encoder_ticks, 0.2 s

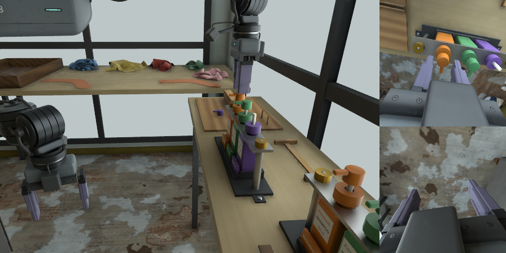R joints 7 -5 -37 91 0 -99 38, 391 24 751, 0 0 -100, 0 -100 0, 94. L joints 113 -8 111 113 65 14 -121, 373 498 992, 0 1 -100, 95 -30 0, 37. Torso joints 421. Base. Camera 938 128 1163, -85 34 -40, 37 93 1
2125,1989,1625,3079,2045,920,2477,94,3330,1958,3311,3331,2785,2205,666,37,421,0,0,2048

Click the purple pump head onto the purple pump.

2125,1989,1624,3079,2045,920,2478,94,3349,1961,3273,3366,2803,2224,622,37,420,0,0,2048
